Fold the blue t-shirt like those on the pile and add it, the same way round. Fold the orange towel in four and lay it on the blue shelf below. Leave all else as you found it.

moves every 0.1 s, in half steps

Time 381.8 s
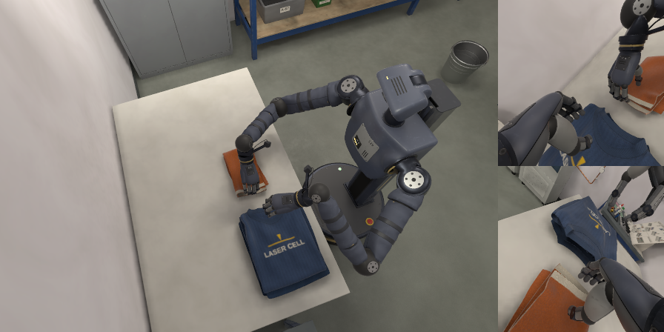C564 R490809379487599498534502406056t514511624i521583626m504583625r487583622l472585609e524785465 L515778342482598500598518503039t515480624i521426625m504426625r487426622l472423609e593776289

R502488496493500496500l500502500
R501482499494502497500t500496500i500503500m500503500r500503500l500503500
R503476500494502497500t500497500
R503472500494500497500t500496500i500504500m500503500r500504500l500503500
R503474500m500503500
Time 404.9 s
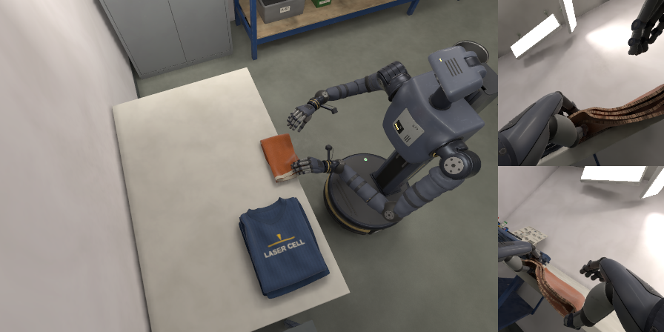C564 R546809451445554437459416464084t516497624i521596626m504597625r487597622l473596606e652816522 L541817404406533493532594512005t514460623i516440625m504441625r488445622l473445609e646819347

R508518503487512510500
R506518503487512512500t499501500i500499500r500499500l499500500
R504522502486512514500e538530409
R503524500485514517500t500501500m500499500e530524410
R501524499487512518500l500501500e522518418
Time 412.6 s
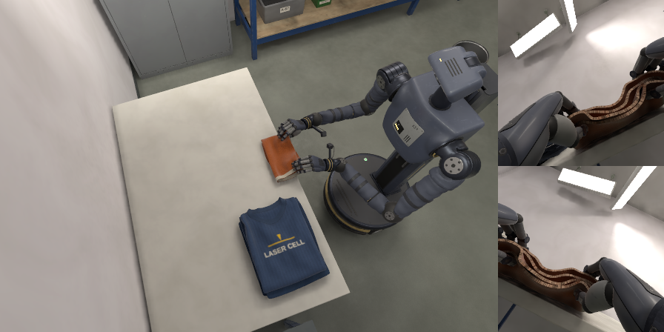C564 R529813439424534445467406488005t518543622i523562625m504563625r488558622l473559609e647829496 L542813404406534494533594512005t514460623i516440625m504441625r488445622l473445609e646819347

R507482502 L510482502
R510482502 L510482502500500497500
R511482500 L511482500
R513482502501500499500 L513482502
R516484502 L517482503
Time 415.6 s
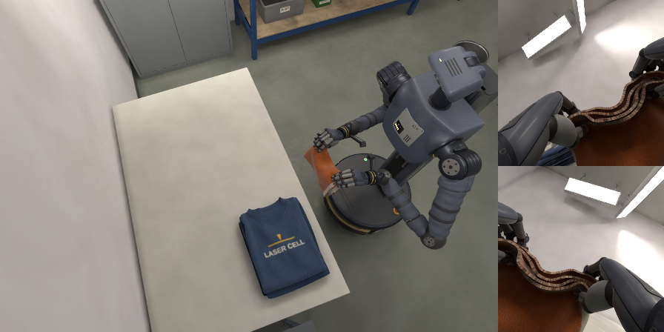C564 R569800415424536445465407487005t518543622i523562625m504563625r488558622l473559609e676823490 L582800380407536494535593513005t514461623i516440625m504441625r488446622l473445609e678812317

hold
hold
hold
hold
hold
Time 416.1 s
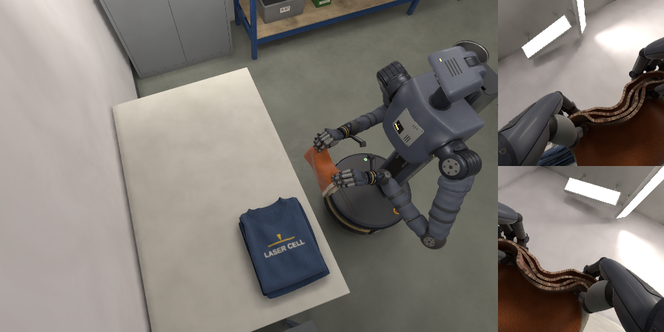C564 R569800415424536445465407487005t518543622i523562625m504563625r488558622l473559609e676823490 L582800380407536494535593513005t514461623i516440625m504441625r488446622l473445609e678812317

hold
hold
hold
R500506500e500504503 L500504500
R500514500e500514503 L500514500e497512497
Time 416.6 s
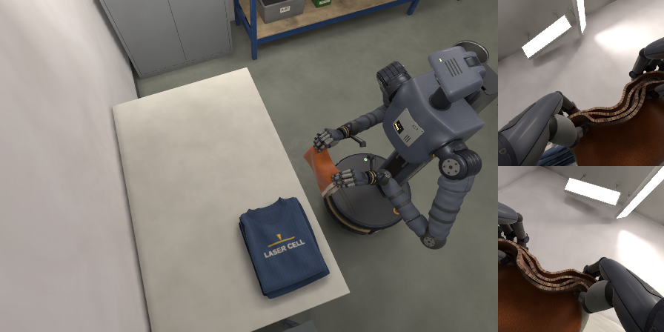C564 R569800415424536445465407487005t518543622i523562625m504563625r488558622l473559609e676824490 L582800380407536494535593513005t514461623i516440625m504441625r488446622l473445609e678813317

R500524500e500524503 L500524500e497522497
R500532500e498534504 L500530500e499532499
R500540500e501538501 L500538500e501538499
R500546500e506538494 L500546500e503540500
R500550500e513538488 L500550500e504542502
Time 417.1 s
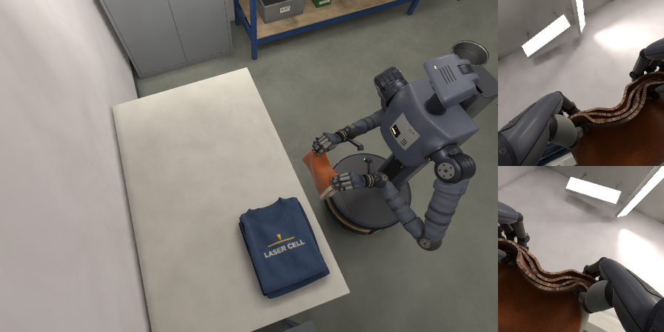C564 R569810415425536445465407487005t518543622i523562625m504563625r488558622l473559609e677832489 L582810380407536494535593513005t514461623i516440625m504441625r488446622l473445609e678821317

R501548501e507538493 L500548500e503542500
R501542501e500540503 L500542500e501540499
R500538500e497540503 L501538501e501540499
R500540500e500540500 L501538501e501540499
R500538500e497542503 L500538500e500540500
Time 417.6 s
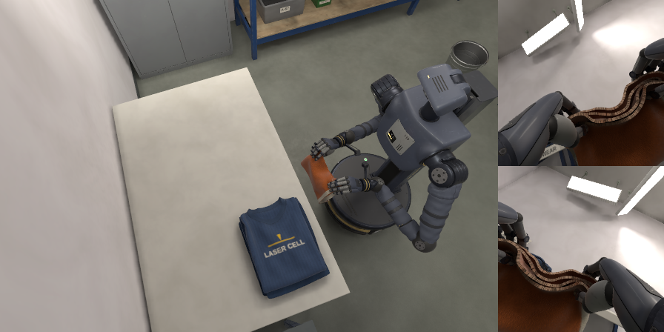C564 R569822415424536445465407487005t518543622i523562625m504563625r488558622l473559609e678843488 L582822380407536494535593513005t514461623i516440625m504441625r488446622l473445609e678833317

R500538500e497542503 L500540500e500540500
R500538500e497540503 L500538500e500540500
R500540500e501540499 L500540500e501540499
R500540500e500540500 L500540500e501540499
R500538500e497540503 L500538500e500540500
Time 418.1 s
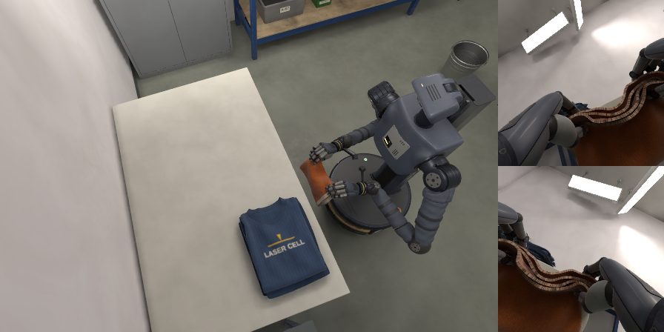C564 R569833415424536445465407487005t518543622i523562625m504563625r488558622l473559609e678855488 L582833380407536494535593513005t514461623i516440625m504441625r488446622l473445609e678844317

R500536500e497540506 L500536500e499538499
R500540500e500540500 L500540500e500538500
R500540500e500540500 L500540500e501540499
R500540500e500540500 L500540500e501540499
R500536500e500540503 L501536501e500540500
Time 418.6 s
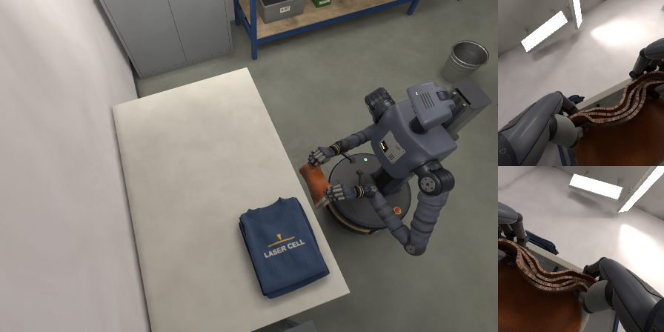C564 R569844415424536445465407487005t518543622i523562625m504563625r488558622l473559609e678866488 L582844380407536494535593513005t514461623i516440625m504441625r488446622l473445609e678855317

R500538500e499540501 L500538500e500540500
R501538499e500540503 L500538500e500540500
R500542500e501540501 L500542500e501540499
R501540501e500540503 L500538500e501540499
R501540501e500540503 L500540500e501540499
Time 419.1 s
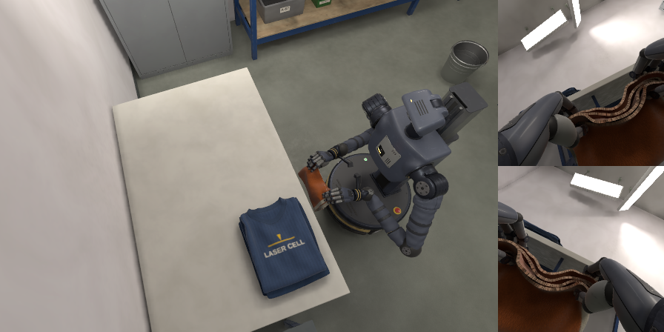C564 R569855415424536445465407487005t518543622i523562625m504563625r488558622l473559609e678877489 L582855380407536494535593513005t514461623i516440625m504441625r488446622l473445609e678866317

R500538500e499540501 L500540500e500540500
R500538500e499540501 L500540500e500538500
R500538500e497540503 L500536500e499538499
R500532500e493542507 L500530500e499538499
R500524500e490540510 L500524500e499534499
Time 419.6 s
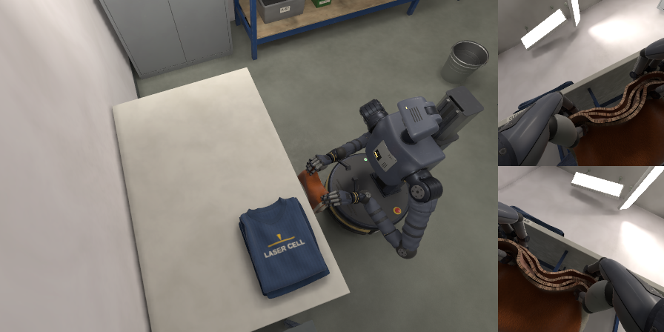C564 R569865415425536445465407487005t518543622i523562625m504563625r488558622l473559609e677888489 L582865380407536494535593513005t514461623i516440625m504441625r488446622l473445609e678877317

R500514500e490526510 L500516500e499522499
hold
hold
hold
hold
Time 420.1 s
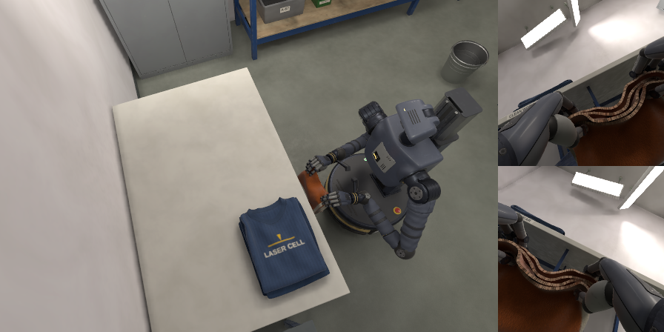C564 R569867415425536445465407487005t518543622i523562625m504563625r488558622l473559609e676891491 L582867380407536494535593513005t514461623i516440625m504441625r488446622l473445609e677879317

hold
hold
hold
hold
Re494500508
hold
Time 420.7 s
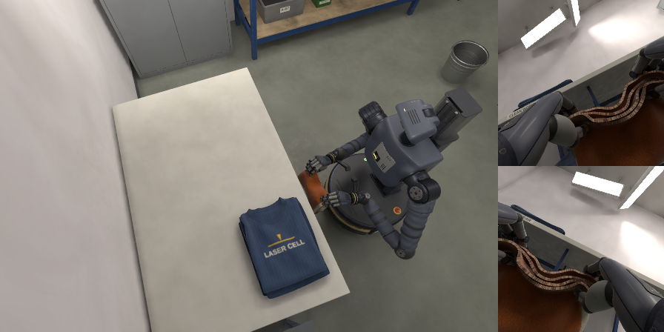C564 R569867415424536446465407487005t518543622i523562625m504563625r488558622l473559609e676891491 L582867380407536494535593513005t514461623i516440625m504441625r488446622l473445609e677879317

Re484502521
Re472502538
Re458500551
Re443498562
Re430496569
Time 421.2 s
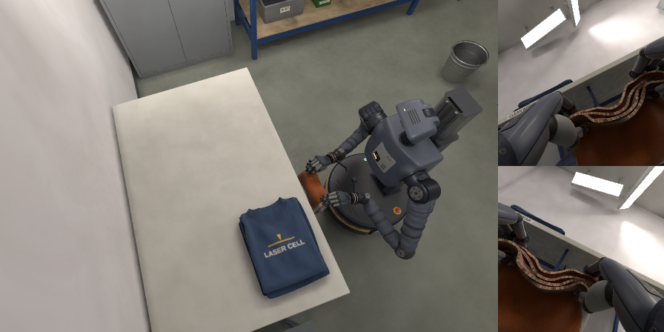C564 R569867415424536445465407487005t518543622i523562625m504563625r488558622l473559609e667891502 L582867380407536494535593513005t514461623i516440625m504441625r488446622l473445609e677879317

Re423492567
Re421486562
Re418482556
Re417478549
Re416474542
